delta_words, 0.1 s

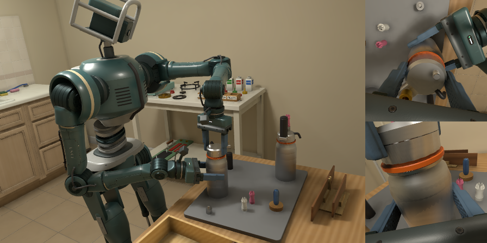R 81 528 977, 98 16 6, 6 0 -100, 75. L 74 439 975, -3 100 -1, -77 -2 64, 61. Base. Camera 631, -3 32 95, 100 9 0

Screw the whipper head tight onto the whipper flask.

R left 1 up 1 tipaway 0 close 10 L right 0 tipnear 1 cw 6 close 10 B500500500
